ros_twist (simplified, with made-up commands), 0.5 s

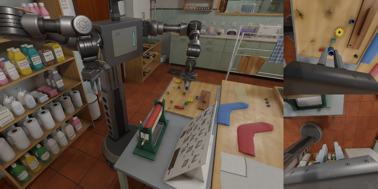R 349 -391 1230, 0 0 -100, 48 -88 0, 24. L 498 274 1005, 0 0 -100, 96 28 0, 21. Base. Camera 948 -690 1614, -58 60 -55, 73 69 -3

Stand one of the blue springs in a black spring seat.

right_twist: {linear: {x: 0.000, y: 0.000, z: 0.000}, angular: {x: 0.00, y: 0.00, z: 0.00}}
right_gripper: {position: 0.024}
left_twist: {linear: {x: -0.016, y: -0.251, z: 0.141}, angular: {x: -0.01, y: -0.01, z: -1.18}}
left_gripper: {position: 0.017}
cmd_vel: {linear: {x: 0.000, y: 0.000}, angular: {z: 0.000}}
